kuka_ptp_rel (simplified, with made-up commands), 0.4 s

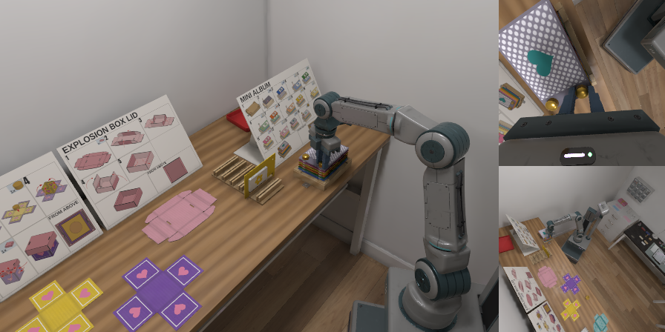R joints 62 16 29 88 -7 78 -75, 434 -301 100, 0 0 -100, -68 73 0, 24. Torso joints 229. Base. Camera 363 725 924, 24 -74 -63, -96 -27 -5

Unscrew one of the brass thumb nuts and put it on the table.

PTP_REL {A1 6.56, A2 1.16, A3 8.75, A4 -0.04, A5 -2.60, A6 0.33, A7 -48.41}
GRIP(11.0)
